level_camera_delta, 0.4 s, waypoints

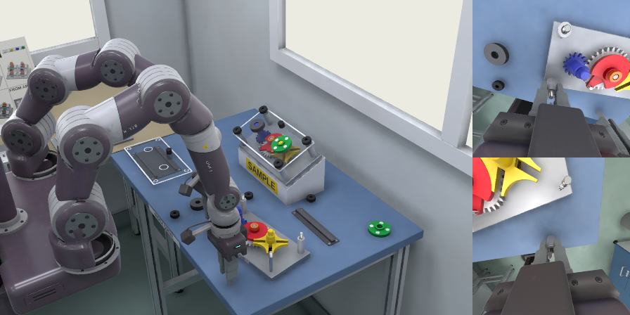R -60 957 1017, 0 100 0, 51 0 -86, 16. L -100 942 1204, 1 100 0, 64 -1 -77, 18. Base. Camera 998, -2 54 84, 100 4 0

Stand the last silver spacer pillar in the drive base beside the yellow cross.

R500498500500500500484 L499499500501500500510 B500500500
